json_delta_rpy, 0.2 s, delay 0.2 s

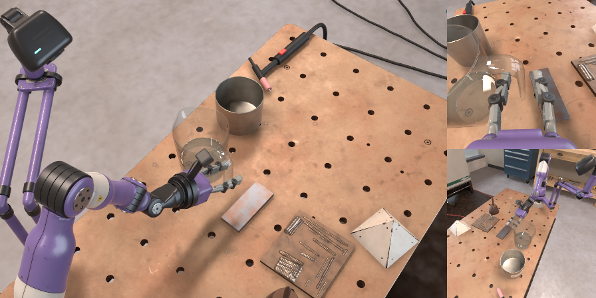R 331 303 91, 76 49 -42, 53 -85 -4, 32. Camera 263 -277 1001, 6 58 -82, 99 -12 -1

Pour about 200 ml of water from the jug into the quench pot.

{"arm": {"grip": 0.00}}
